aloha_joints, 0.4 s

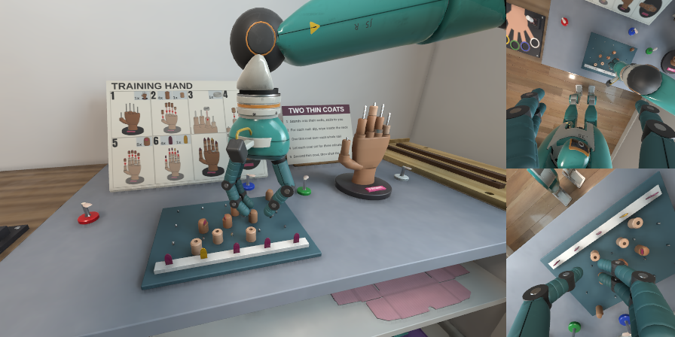R joints 83 62 -75 107 -96 79 -160, 456 -194 73, 0 0 -100, 73 68 0, 21, tips 0 -20 145, 12 18 147, -12 18 147. L joints 129 28 -69 69 -67 106 -15, 435 -66 406, 0 0 -100, 0 -100 0, 126, tips 0 75 145, 12 -74 147, -12 -74 147. Torso joints 460. Base. Head -28 22. Camera 189 -43 264, 82 -44 -38, -47 -88 0
[2.257, 0.482, -1.203, 1.209, -1.174, 1.842, -0.264, 1.00, 0.000, 0.075, 0.145, 0.012, -0.074, 0.147, -0.012, -0.074, 0.147, 1.452, 1.081, -1.316, 1.867, -1.684, 1.383, -2.785, 0.17, 0.000, -0.020, 0.145, 0.012, 0.018, 0.147, -0.012, 0.018, 0.147, 0.460, 0.000, 0.000, 0.000, -0.489, 0.384]

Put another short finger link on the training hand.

[2.255, 0.482, -1.203, 1.209, -1.174, 1.841, -0.264, 1.00, 0.000, 0.075, 0.145, 0.012, -0.074, 0.147, -0.012, -0.074, 0.147, 1.435, 1.039, -1.331, 1.852, -1.718, 1.365, -2.793, 0.17, 0.000, -0.020, 0.145, 0.012, 0.018, 0.147, -0.012, 0.019, 0.147, 0.460, 0.000, 0.000, 0.000, -0.491, 0.383]
